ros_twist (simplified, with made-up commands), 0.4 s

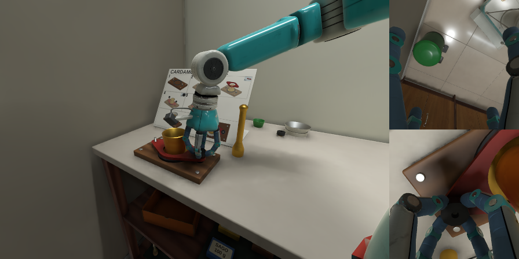R 406 -296 53, 6 3 -100, 58 -82 1, 24, tips 0 -17 122, 19 0 123, 0 20 123, -18 0 122. L 352 319 319, 0 0 -100, 0 -100 0, 126, tips 0 73 123, 73 0 123, 0 -73 123, -73 0 123. Base. Head -40 23. Camera 148 -60 265, 71 -59 -39, -64 -77 0

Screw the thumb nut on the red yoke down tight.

right_twist: {linear: {x: -0.001, y: -0.001, z: 0.000}, angular: {x: 0.06, y: 0.03, z: -1.08}}
right_gripper: {position: 0.008}
right_thumb: {thumb_x: 0.000, thumb_y: 0.000, thumb_z: 0.000}
right_index: {index_x: 0.000, index_y: 0.000, index_z: 0.000}
right_middle: {middle_x: 0.000, middle_y: 0.003, middle_z: 0.002}
right_ring: {ring_x: -0.001, ring_y: 0.000, ring_z: 0.006}
left_twist: {linear: {x: 0.000, y: 0.000, z: 0.000}, angular: {x: 0.00, y: 0.00, z: 0.00}}
left_gripper: {position: 0.126}
left_thumb: {thumb_x: 0.000, thumb_y: 0.000, thumb_z: 0.000}
left_index: {index_x: 0.000, index_y: 0.000, index_z: 0.000}
left_middle: {middle_x: 0.000, middle_y: 0.000, middle_z: 0.000}
left_ring: {ring_x: 0.000, ring_y: 0.000, ring_z: 0.000}
cmd_vel: {linear: {x: 0.000, y: 0.000}, angular: {z: 0.000}}
head: {pan: 0.00, tilt: 0.00}
